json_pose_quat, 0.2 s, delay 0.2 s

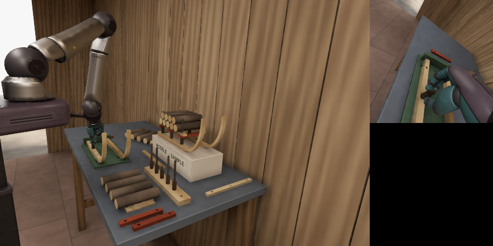R 366 193 68, 3 2 -100, 54 84 3, 12, tips 14 33 124, 24 62 125, 6 59 125, -10 43 56, -22 42 51. Base. Camera -191 -846 465, 76 61 -24, 63 -77 4
{"arm": {"position": [0.366, 0.193, 0.068], "rotation": [0.011, 0.281, 0.960, 0.013], "gripper": 0.012, "thumb": [0.014, 0.033, 0.124], "index": [0.024, 0.062, 0.125], "middle": [0.006, 0.059, 0.125], "ring": [-0.010, 0.043, 0.056], "little": [-0.022, 0.042, 0.051]}, "base": [0.000, 0.000, 0.000]}

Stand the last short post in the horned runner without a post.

{"arm": {"position": [0.367, 0.189, 0.117], "rotation": [0.011, 0.293, 0.956, 0.013], "gripper": 0.027, "thumb": [0.015, 0.025, 0.124], "index": [0.024, 0.068, 0.125], "middle": [0.006, 0.068, 0.125], "ring": [-0.010, 0.040, 0.061], "little": [-0.021, 0.040, 0.056]}}
